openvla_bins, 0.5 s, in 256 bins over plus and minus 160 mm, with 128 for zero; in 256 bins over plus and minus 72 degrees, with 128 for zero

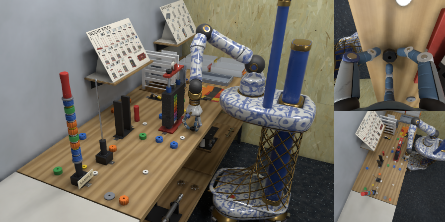R 150 91 1830, -1 88 47, -56 -39 73, 40, tips 0 -29 146, 24 13 146, -24 14 145. Base. Camera 955, 0 -89 -46

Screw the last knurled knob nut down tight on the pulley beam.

128 132 130 128 128 128 80 128 130 127 126 127 128 131 126 128 128 128 128
